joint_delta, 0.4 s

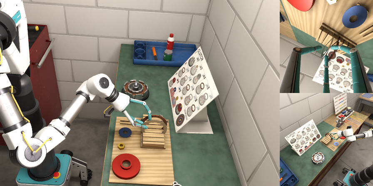R joints 26 34 -59 120 0 -82 -26, 594 -111 115, 70 0 -71, 0 100 0, 38, tips 0 -26 200, 22 13 199, -22 12 199. Torso joints 499. Base. Camera 531 -932 977, 2 77 -64, 100 2 7

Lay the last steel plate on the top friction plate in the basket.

R500499499493499507500495t500505500i496498500m504498500 B500500500
